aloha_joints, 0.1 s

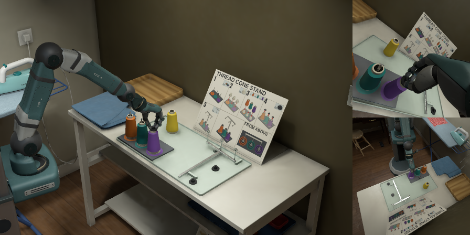R joints -1 17 117 6 3, 597 27 147, 4 3 -100, 100 -2 4, 10, tips 15 34 124, 24 60 125, 6 58 125. Torso joints 553. Base. Camera -206 -1654 1274, 41 76 -50, 87 -49 -1
[-0.020, 0.295, 2.050, 0.108, 0.048, 0.11, 0.015, 0.034, 0.124, 0.024, 0.060, 0.125, 0.006, 0.058, 0.125, 0.553, 0.000, 0.000, 0.000]

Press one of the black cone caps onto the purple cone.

[-0.002, 0.276, 2.012, 0.164, 0.048, 0.25, 0.015, 0.026, 0.124, 0.024, 0.068, 0.125, 0.006, 0.068, 0.125, 0.554, 0.000, 0.000, 0.000]
